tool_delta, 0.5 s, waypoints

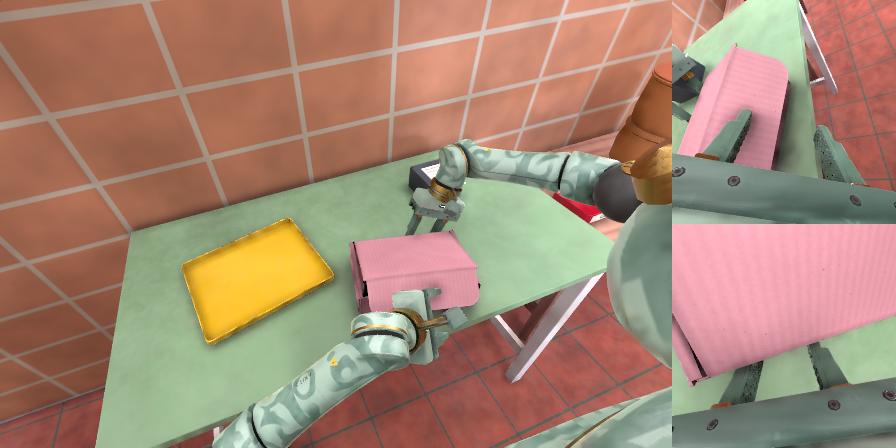R 165 586 558, -34 92 -19, -93 -36 -9, 50. L 151 552 326, 59 60 55, 7 63 -77, 70. Base. Camera 1420, -5 68 73, 100 7 0

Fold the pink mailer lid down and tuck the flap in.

R500500500500500500500 L518444479514502513501 B500500500
